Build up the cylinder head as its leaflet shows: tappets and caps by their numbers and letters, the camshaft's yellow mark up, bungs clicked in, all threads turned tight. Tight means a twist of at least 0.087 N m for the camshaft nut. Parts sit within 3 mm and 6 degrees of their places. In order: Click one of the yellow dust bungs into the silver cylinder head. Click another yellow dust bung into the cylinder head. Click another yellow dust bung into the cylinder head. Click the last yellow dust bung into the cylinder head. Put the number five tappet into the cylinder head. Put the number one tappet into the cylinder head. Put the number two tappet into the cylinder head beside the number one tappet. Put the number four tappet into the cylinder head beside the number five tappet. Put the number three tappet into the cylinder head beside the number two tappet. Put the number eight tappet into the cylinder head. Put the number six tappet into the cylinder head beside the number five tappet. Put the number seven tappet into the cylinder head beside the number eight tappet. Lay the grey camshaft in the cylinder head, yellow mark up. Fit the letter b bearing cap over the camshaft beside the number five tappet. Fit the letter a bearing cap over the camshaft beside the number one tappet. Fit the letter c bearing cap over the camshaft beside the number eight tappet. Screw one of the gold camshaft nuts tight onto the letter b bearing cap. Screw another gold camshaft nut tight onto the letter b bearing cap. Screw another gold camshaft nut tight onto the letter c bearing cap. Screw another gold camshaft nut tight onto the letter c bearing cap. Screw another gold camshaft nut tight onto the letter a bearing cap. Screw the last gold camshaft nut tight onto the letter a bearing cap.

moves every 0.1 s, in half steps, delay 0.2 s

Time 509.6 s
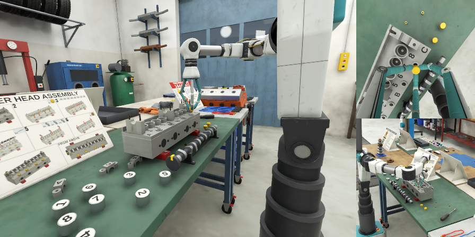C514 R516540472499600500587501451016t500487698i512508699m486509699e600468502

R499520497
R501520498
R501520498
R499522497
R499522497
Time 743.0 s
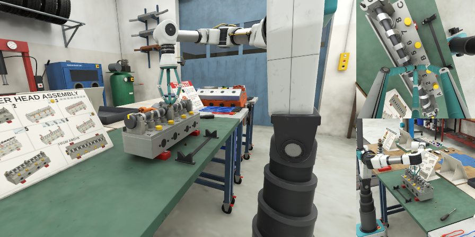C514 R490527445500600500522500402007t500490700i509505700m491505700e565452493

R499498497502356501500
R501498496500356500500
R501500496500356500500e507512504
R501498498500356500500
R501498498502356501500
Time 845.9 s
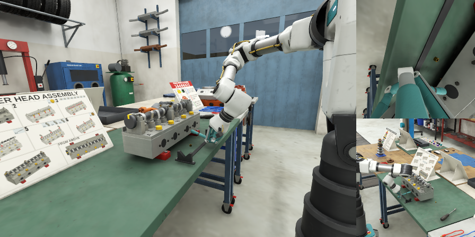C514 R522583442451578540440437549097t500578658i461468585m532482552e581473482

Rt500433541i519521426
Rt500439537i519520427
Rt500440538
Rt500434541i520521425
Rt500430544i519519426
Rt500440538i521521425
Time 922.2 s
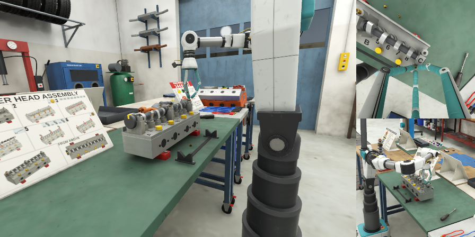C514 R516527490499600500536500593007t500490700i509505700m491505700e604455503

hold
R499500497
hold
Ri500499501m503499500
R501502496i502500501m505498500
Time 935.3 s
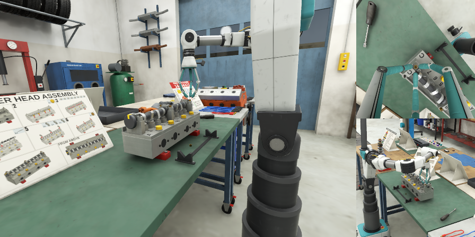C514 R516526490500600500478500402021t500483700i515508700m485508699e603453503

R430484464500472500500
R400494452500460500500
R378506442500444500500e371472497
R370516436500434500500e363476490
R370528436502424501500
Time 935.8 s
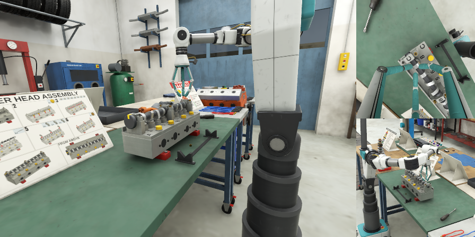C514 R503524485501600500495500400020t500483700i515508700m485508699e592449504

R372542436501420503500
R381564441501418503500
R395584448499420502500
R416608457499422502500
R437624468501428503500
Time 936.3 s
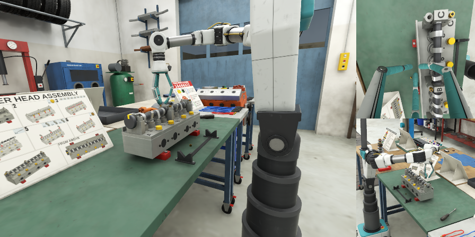C514 R476533472501600500550500413020t500483700i515508700m485508699e562447500

R459632478501438503500e453564488
R477626487501450503500
R491602492501466503500
R496574495501482503500
R499540497
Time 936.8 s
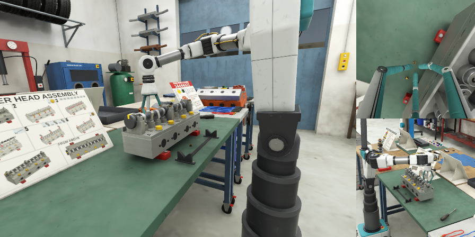C514 R464559467501600500584499446020t500483700i515508700m485508699e545460495

R501516498
hold
hold
hold
hold
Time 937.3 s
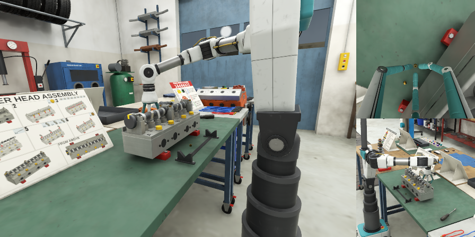C514 R464567467500600500587500450020t500483700i515508700m485508699e543465495

hold
R501512498500496500500
R501528498500492500500
R501538498500492500500
R499536497
R499522497
hold
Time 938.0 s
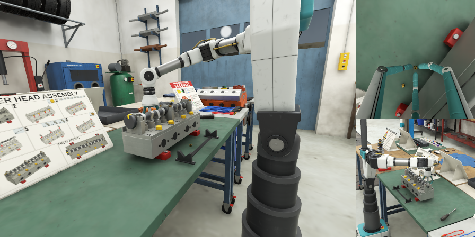C514 R464571467500600500588500453020t500483700i515508700m485508699e543467495

hold
hold
R502498497t500503500i497499500m502499500
Rt500505500i495497500m504498500
R501500498t500505500m504498500
Rt500505500i495497500m504498500
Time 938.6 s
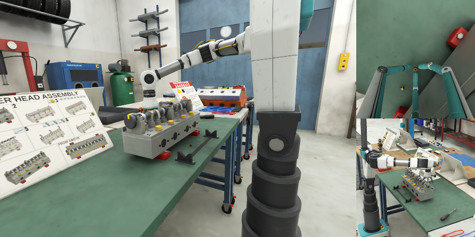C514 R464574467500600500588500453017t500485700i513508700m486507699e542469495

Rt500505500i495497500m504498500
Rt500505500m504498500
Rt500502499i497498499m503499499
Rt500506497i491495496m508495496
Rt500509496i486492494m513492494
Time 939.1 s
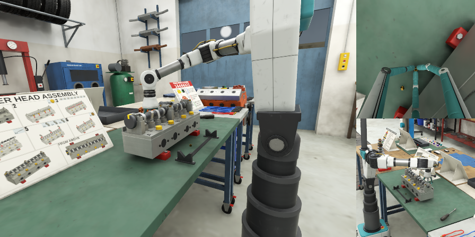C514 R464574467500600500588500453007t500491700i509505700m490506700e542469495

Ri487493494
R501498496i488493495m512494495
hold
hold
R499474497
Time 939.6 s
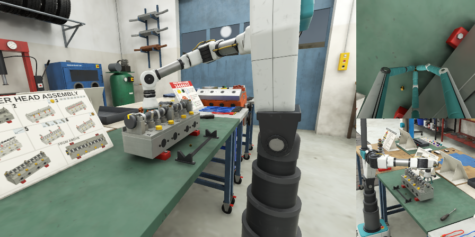C514 R464574467500600500588500453005t500492699i507505699m491504699e542469495

R501448498
R501404498500498500500
R506378499500490500500
R515364510500464500500e537434512
R528372519500436500500
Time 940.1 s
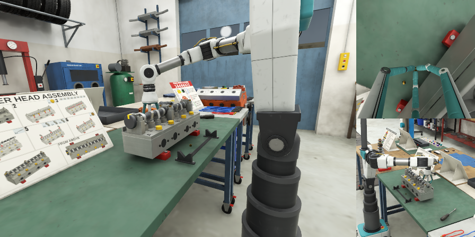C514 R464564467500600500589500454005t500492699i507505699m491505699e544465495

R542392527501416498500
R550412533501408498500
R555430536499406497500
R556440539498406499500
R559452541501404498500
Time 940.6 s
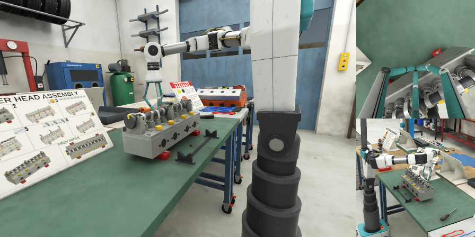C514 R471540472499600500600501503005t500492699i507505699m491505699e554454499

R558458543500404500500
R561462542501404498500e569494514
R563464543501406498500
R566464545501406498500
R569464548500406500500i489492495
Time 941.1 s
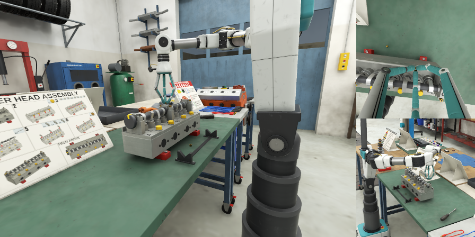C514 R484531481500600500574500567005t500492699i507505699m491505699e569453503

R574462551500408500500
R576462552500414500500
R568466547501430498500
R552472537501450498500
R532482521501472498500
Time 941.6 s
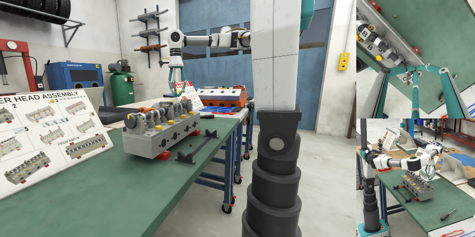C514 R499523492499600500516501599005t500491699i508504699m491505699e586453504

hold
hold
hold
hold
hold
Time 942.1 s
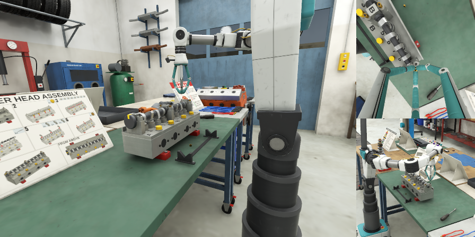C514 R505521496500600500499500600005t500491699i508504699m491505699e593454504

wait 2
R499512497
R497526498
R497534498
R499528497
R501516496e503502499
R502506497
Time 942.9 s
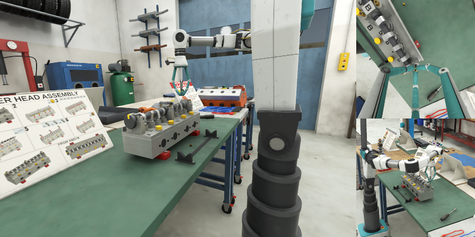C514 R504524497500600500499500600005t500491699i508504699m491505699e593455505

hold
hold
hold
R501500496
R501504496
R501510496
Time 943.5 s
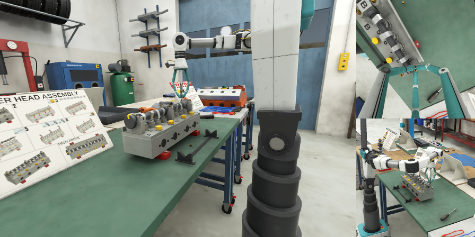C514 R504527497500600500499500600005t500491699i508504699m491505699e593455505

R501512498
R501512498
R501512498
R499510497
R501508498
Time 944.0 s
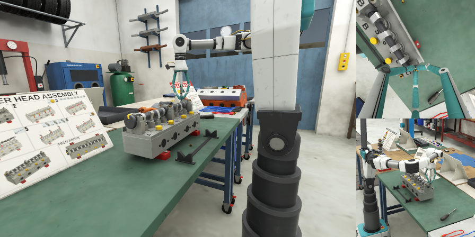C514 R504529496500600500499500600005t500491699i508504699m492505699e593456505

R501496498i488494496
R501496498
hold
hold
Ri488494495m510492496
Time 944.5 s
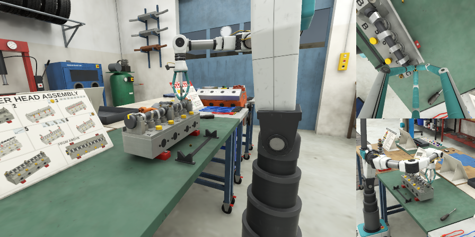C514 R504530496500600500499500600005t500491699i508504699m492505699e593456505

hold
R501498498500514500500t500512496i484492493m514490494
R504498498500556500500t500518493i477488489m521486490
R504498498500602500500t500519492m521485489
R504496498500632500500i476488488m520484489e501500498
R501494498500642500500m516482490
R501494498500644500500i474491488m514482491
R501496498500644500500e501494498
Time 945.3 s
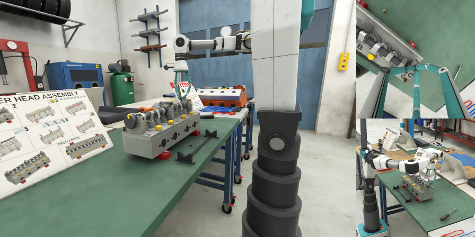C514 R504530496500600500544500590004t500491699i509502699m496507698e593457505

R502502497498646499500t500513495i482491491m518490492
R502502497498646499500t500514494i480490490m520489491
R502502497500646500500
R502502497500644500500e501496498
R501502498500644500500
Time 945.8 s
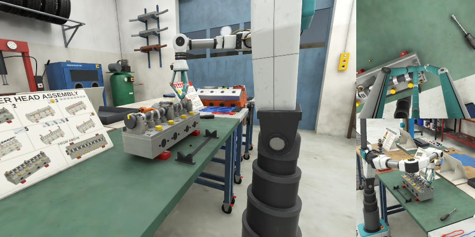C514 R504529497500600500600500504000t500495697i504502697m495503697e593455505

R501502498500644500500
R501502498500644500500
R501502498500644500500e498498499
R501502498498646499500
R501502498498646499500
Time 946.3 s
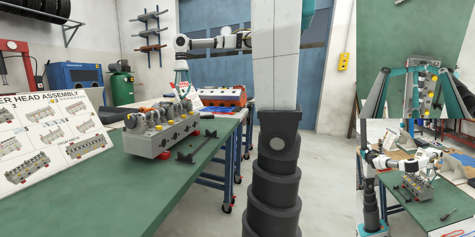C514 R504529496499600500551500414000t500495697i504502697m495503697e594455504

R501502498500646500500
R501502498500644500500e498498499
R501502498500644500500
R501502498500630500500
R501502498500588500500
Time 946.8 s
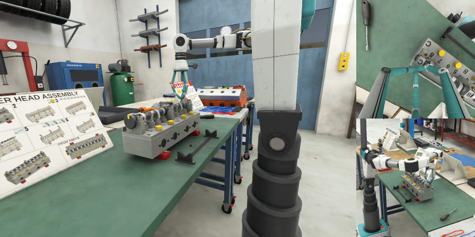C514 R504529496499600500449500414000t500496697i505502697m495504698e593454504

hold
hold
hold
R503502499501500498500
hold
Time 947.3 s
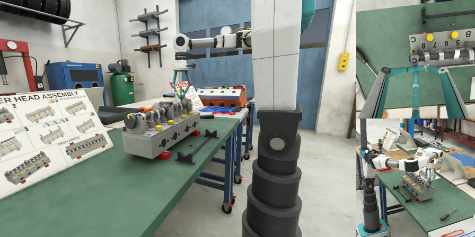C514 R504529496499600500409499458000t500496697i505502698m495504698e593454504

hold
R501498498500500500500
hold
hold
hold
R501498498500500500500
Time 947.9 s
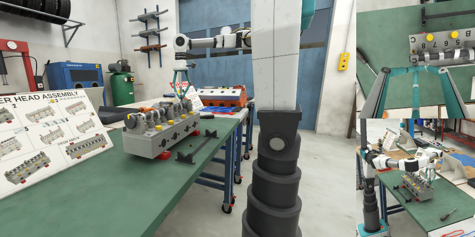C514 R504529496500600500409500458000t500496697i505502698m495504698e593453504

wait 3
Ri480489490
R501500498t500509496i485492493m514491493
R501496498t500498500i497500498m503498498
R501490498t500489502i508506501m493503501
R501482498t500487502i510507502m491505502
R502478497
R501482496t500497501i504502501m496502501
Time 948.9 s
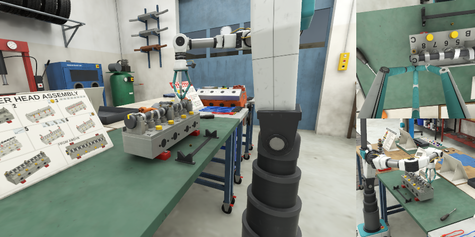C514 R504528497500600500409500459007t500489698i508505698m492505698e593454504

hold
hold
Rt500501500i499499500
hold
Rt500503500i498499500m502499500
R501502496501498498500t500505500i496498500m504498500
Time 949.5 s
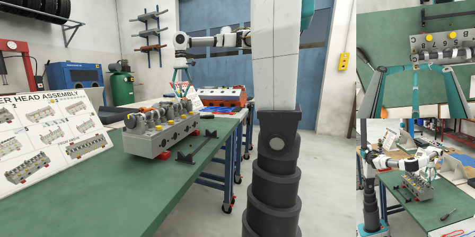C514 R504526497500600500409500459020t500483699i514508699m486508699e593453504

R501506496501490498500t500505500i496498500
R501506496501450498500i496497500m503498500
R501502498500404500500t500505498i494496498m506496498
R501498498500368500500t500501500i499499500m501499500e509506501
R501498498502354501500t500505499i495497498m505497498
R501496496502352501500t500498501i502501501m498501501
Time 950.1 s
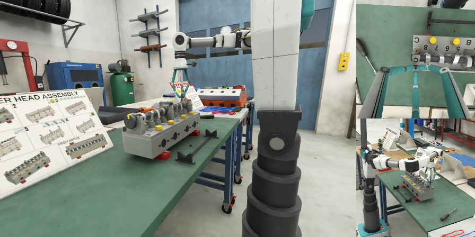C514 R504527496500600500422500438007t500490699i508505699m491505699e593453504

R501498496500350500500
R502498497500350500500e507504500
R501498498500350500500
R499496497500350500500
R501496496500350500500
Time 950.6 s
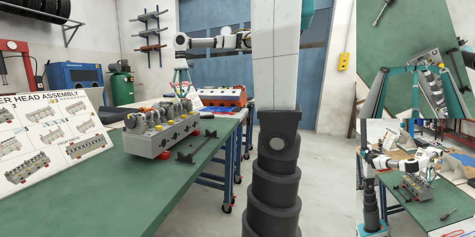C514 R505527496500600500519500402007t500490699i508505699m492505699e593455504

R499498497500350500500e504504501
R501498498502350501500
R499496497502350501500
R501496496500350500500
R501498496500350500500e500506500
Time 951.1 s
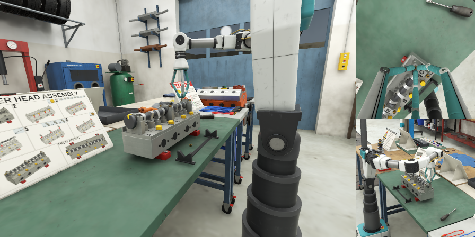C514 R504527497500600499596500473007t500490699i509505699m492505699e593455505

R499498497500350500500
R501498498500350500500
R502498497500350500500
R502498497500350500500e503504499
R501496496500350500500
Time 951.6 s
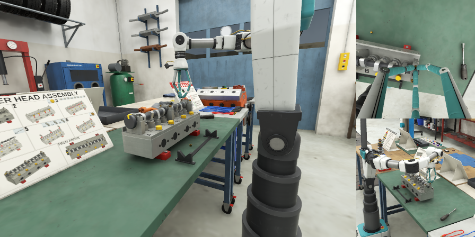C514 R504527496500600500567500575007t500490699i509505699m492505699e593456505

R499496497500350500500
R499500497500350500500e503506499
R501508498500350500500
R501514498500358500500
R501512496500400500500
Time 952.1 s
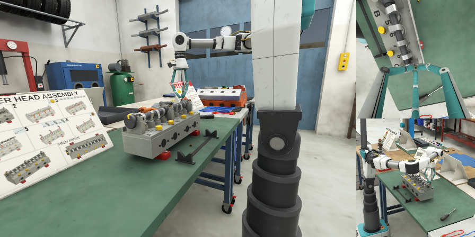C514 R505527496501600500463501593007t500490699i509505699m492505699e592457505

R501506496500448500500
hold
R501502498500496500500
Rt500499501
hold
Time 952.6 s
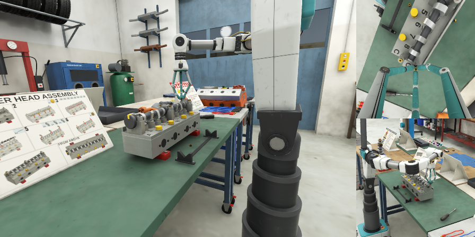C514 R504529496500600500413500550007t500490699i509505699m491505699e592458505

Rt500498501i498499500m500501500
R501506498i496498500
R501508498
Rt500502500i497498499m503498499
R501508498501510498500t500507498i492495496m509495497
R501508498501550498500e504498501
R501508498500598500500e507498500
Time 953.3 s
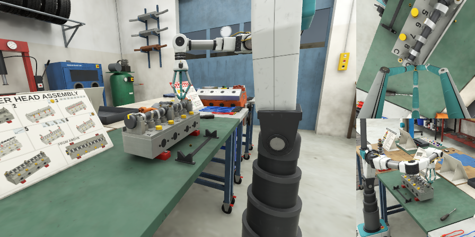C514 R504529496500600500413500549007t500490699i508505700m491505699e592458505

R504508498500634500500t500503499i494497498m506496498e506498502
R504508498500648500500t500504499i492496497m507495497e507500500
R504508498500652500500t500505499i490495497m509494497e506502502
R502508497500652500500t500506498i489494496m510494496e508500498
R502508497500652500500t500507497i488494495m511493495e506500499
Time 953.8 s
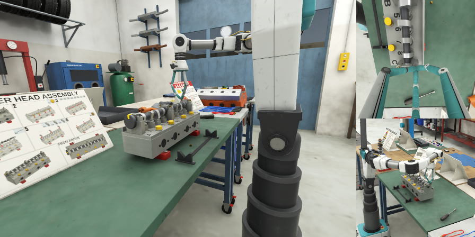C514 R504529496500600500461500592000t500495697i505502698m495504698e592457505

R502508497498652499500t500508497i486493495m513492495
R502508497498652499500t500509497i485492494m514491494
R502508497498654499500t500510496i484491493m515491493
R502508497500654500500t500511495i482491492m517490492e506502499
R502508497500652500500t500512495i481490491e504500498
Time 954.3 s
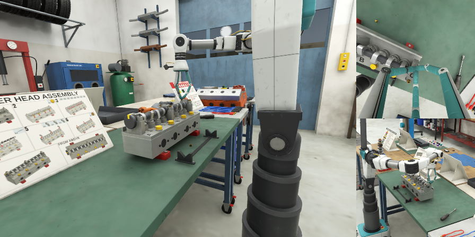C514 R504529497500600499565501576000t500495697i505502698m495503698e593457505

R502508497500652500500t500513495m518489491e506498499
R502508497498652499500e501496498
R501508498498652499500
R501508498498652499500
R502506497500654500500
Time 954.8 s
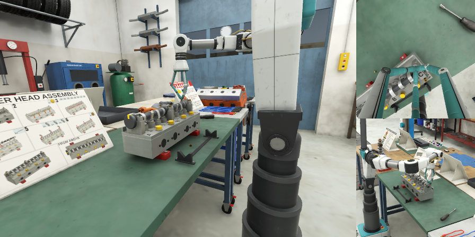C514 R504529496499600500597501476000t500495697i505502698m495503697e593456505

R501506498500654500500
R501506498501654498500e503498499
R501506498498652499500
R501506498498652499500
R501506498500652500500e498496499
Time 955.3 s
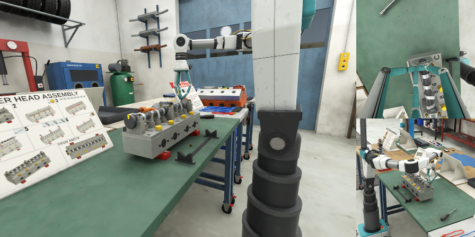C514 R504529496499600500521501402000t500495697i505502698m495503697e593456505

R501506498500652500500
R501506498501644498500
R503506499498604499500
hold
R504506498500520500500
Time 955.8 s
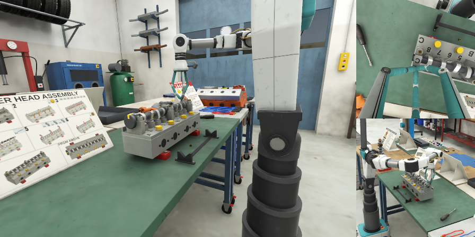C514 R504529496500600501423500437000t500495697i505502698m495503697e593454504

hold
hold
hold
R504494498t500512495
R504484498500492500500t500508497i486493494m513492494
R502482497500450500500t500500501i496498499m504497499
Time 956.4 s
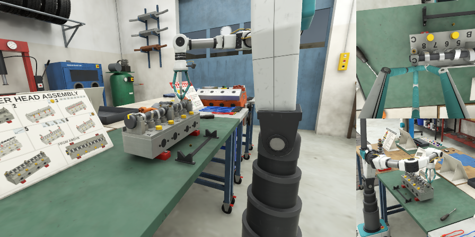C514 R504529496500600501410500457000t500495697i505502698m495503697e593454504

R502484497500402500500t500495502i503502501m497501501e503498499
R502492497501368498500t500495502i504502502m496502502e500500500
R499496497501356498500e500500500
R499498497500352500500m498501501
R501498496500350500500
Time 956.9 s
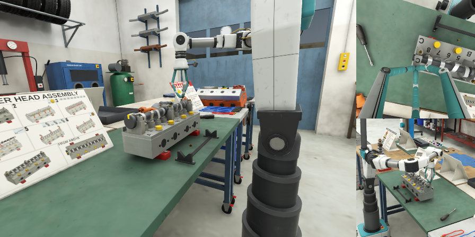C514 R505527497500600500438500422004t500491699i507504699m493504699e593454504

R502498497500350500500
R502498497502350501500e503506499
R499498497502352501500
R499496497502352501500
R499496497500350500500e504504501
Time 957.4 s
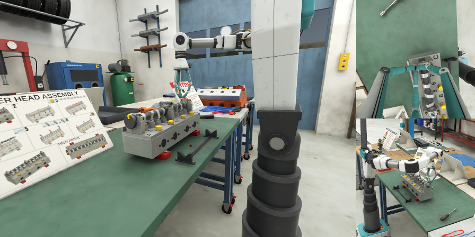C514 R505527496500600500542500409007t500490699i509505700m492505699e593455505

R501496498500350500500
R501498496500350500500
R501498496500352500500
R501498496500350500500e500504500
R501498498500350500500
